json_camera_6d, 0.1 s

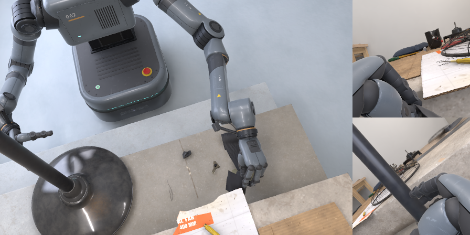R -436 105 1211, 99 10 2, -8 87 -49, 96, tips 17 -13 122, 29 106 124, 6 107 125, -18 107 121. L 215 199 1123, -5 89 45, -35 -44 83, 0, tips 17 -39 124, 24 -50 125, 6 -47 124, -14 -43 56. Camera 1302, -12 -42 -90
{"right": {"position": [-0.436, 0.105, 1.211], "rotation": [0.064, -0.489, -0.870, -0.078, 0.867, -0.493], "gripper": 0.096, "thumb": [0.017, -0.013, 0.122], "index": [0.029, 0.106, 0.124], "middle": [0.006, 0.107, 0.125], "ring": [-0.018, 0.107, 0.121]}, "left": {"position": [0.215, 0.199, 1.123], "rotation": [-0.934, 0.114, -0.340, -0.354, -0.438, 0.826], "gripper": 0.000, "thumb": [0.017, -0.039, 0.124], "index": [0.024, -0.050, 0.125], "middle": [0.006, -0.047, 0.124], "ring": [-0.014, -0.043, 0.056]}}

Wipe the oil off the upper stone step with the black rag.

{"right": {"position": [-0.436, 0.105, 1.211], "rotation": [0.064, -0.489, -0.870, -0.077, 0.867, -0.493], "gripper": 0.096, "thumb": [0.017, -0.013, 0.122], "index": [0.029, 0.106, 0.124], "middle": [0.006, 0.107, 0.125], "ring": [-0.018, 0.107, 0.121]}, "left": {"position": [0.210, 0.184, 1.089], "rotation": [-0.934, 0.112, -0.340, -0.353, -0.439, 0.826], "gripper": 0.000, "thumb": [0.019, -0.059, 0.116], "index": [0.023, -0.038, 0.120], "middle": [0.006, -0.040, 0.120], "ring": [-0.013, -0.043, 0.056]}}
